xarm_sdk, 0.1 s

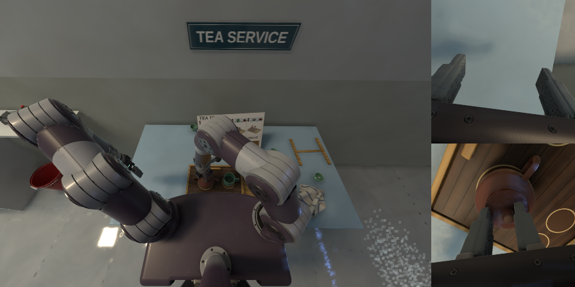R 297 62 118, 0 0 -100, -72 -69 0, 30. L 291 442 196, -1 -1 -100, 24 97 -1, 94. Base. Head 0 57. Camera 12 3 908, 54 0 -84, 0 -100 0
right.set_servo_cartesian([296.6, 61.7, 118.4, -179.7, 0.0, -46.0])
right.set_gripper_position(273)
left.set_servo_cartesian([291.4, 441.6, 196.5, -179.6, -0.3, 166.1])
left.set_gripper_position(850)
base.move(0.0, 0.0, 0.0)
head.move(0.0, 57.1)

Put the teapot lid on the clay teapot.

right.set_servo_cartesian([295.6, 60.6, 116.4, -179.8, 0.0, -46.0])
right.set_gripper_position(276)
left.set_servo_cartesian([291.6, 441.6, 196.5, -179.6, -0.3, 166.1])
base.move(0.1, -0.1, 0.0)
